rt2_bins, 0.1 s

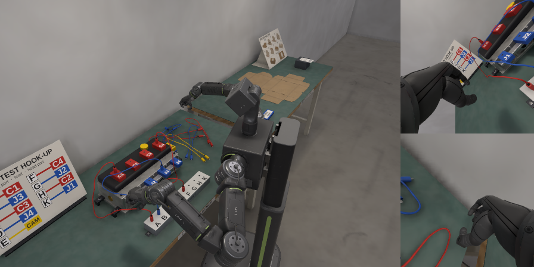R 600 -558 80, 0 0 -100, 98 -18 0, 20, tips 14 17 91, 14 62 93, 5 37 62, -9 34 55, -18 33 50. L 380 428 236, 30 11 -95, -92 29 -26, 14, tips 12 -21 104, 13 -59 105, 5 -36 62, -8 -34 56, -18 -33 50. Base. Camera -135 1075 1137, 29 -76 -58, -93 -36 1

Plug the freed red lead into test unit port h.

0 128 128 128 128 128 128 117 129 120 130 128 137 130 128 128 128 128 128 128 128 128 128 128 128 128 128 128 128 209 128 128 128 128 128 128 128 128 128 128 128 128 128 128 128 128 128 128
